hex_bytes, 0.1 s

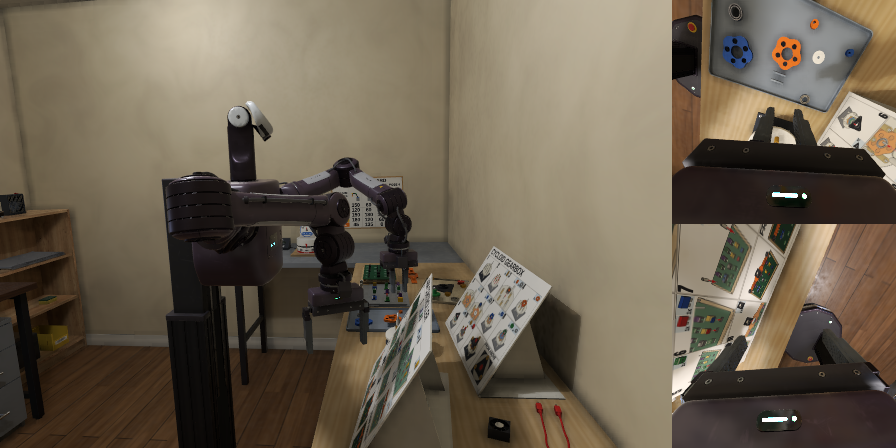R -10 381 811, 0 100 0, -95 0 -30, 110. L 188 404 1234, 0 100 0, 99 0 15, 27. Base. Camera 545, 0 15 99, 100 3 0

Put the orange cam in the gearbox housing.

80080080080080080000090985C87F800800800C12800800800
